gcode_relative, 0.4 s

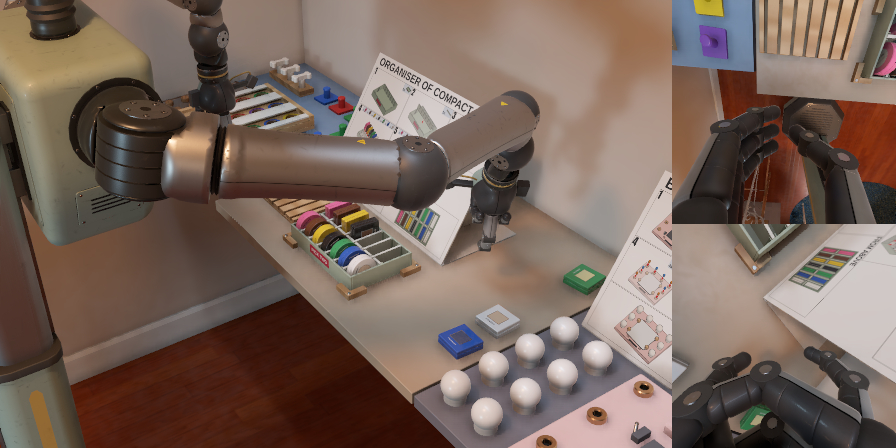R 704 -172 117, 16 42 -89, 51 74 44, 60, tips 0 -47 142, 23 -44 48, 0 31 147, -23 -45 45. L 405 292 167, 0 0 -100, 1 -100 0, 10, tips 0 15 145, 23 -13 147, 0 -13 147, -23 -13 146. Base. Camera -232 -1212 1020, 43 72 -55, 85 -53 -3

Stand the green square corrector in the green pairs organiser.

T1 G91 G1 X61.8 Y-61.6 Z-16.1 A-16.3 B-12.8 C18.0 S60.5
T2 G91 G1 X0.0 Y0.0 Z0.0 A0.0 B0.0 C0.0 S9.7
